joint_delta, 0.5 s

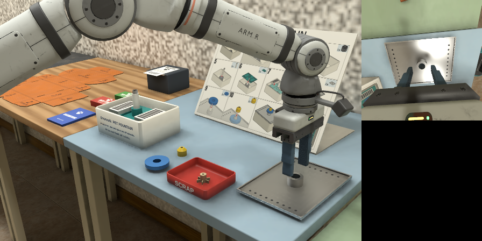R joints 18 58 56 0 66 63, 736 -223 53, -1 1 -100, -99 -16 1, 48. Torso joints 497. Camera 150 -690 444, 52 77 -37, 82 -57 -6

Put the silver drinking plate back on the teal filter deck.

R500501501499498501500
